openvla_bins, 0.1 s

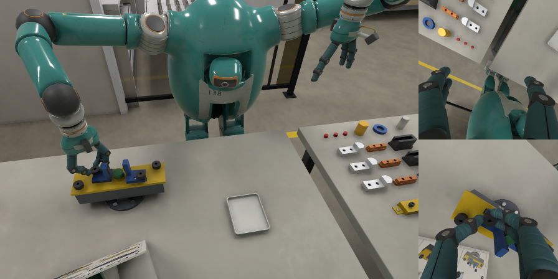R -325 80 741, -1 71 71, 69 -51 52, 14, tips 0 -16 144, 12 12 145, -12 18 146. L 362 -208 782, -2 72 70, -81 40 -43, 126, tips 0 75 145, 12 -74 147, -12 -74 147. Base. Camera 1548, 2 -71 -70

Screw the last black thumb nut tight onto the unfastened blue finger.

128 128 128 128 126 125 0 128 118 134 128 134 131 128 138 133 128 128 128 128 128 128 255 128 128 128 128 128 128 128 128 128 128 128 128
